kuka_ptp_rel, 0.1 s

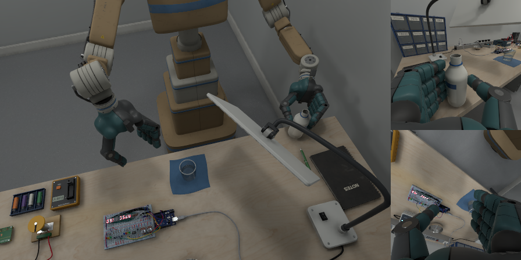R joints 45 30 83 39 -112 -111, 646 -306 185, 20 14 -97, -57 82 0, 84, tips 0 -56 180, 43 53 184, 14 53 184, -14 53 184, -43 53 184. L joints 2 29 86 109 -31 6, 619 301 77, 86 -50 -13, -50 -86 -1, 48, tips 0 40 180, 43 -35 184, 14 -35 184, -14 -35 184, -43 -35 184. Torso joints 467. Camera 1085 -176 875, -55 8 -83, 23 97 -5

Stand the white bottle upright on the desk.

R: GRIP(84.7)
L: PTP_REL {A1 -0.04, A2 0.02, A3 0.19, A4 -0.99, A5 -0.06, A6 0.90}
L: GRIP(33.7)
